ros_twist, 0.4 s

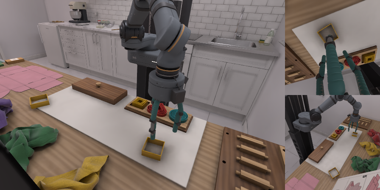R 513 309 76, -1 1 -100, 41 -91 -1, 84. Camera 902 440 437, -76 -41 -50, -49 87 4

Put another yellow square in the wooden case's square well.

twist: {linear: {x: 0.090, y: -0.013, z: -0.045}, angular: {x: -0.02, y: -0.01, z: 0.06}}
gripper: {position: 0.084}
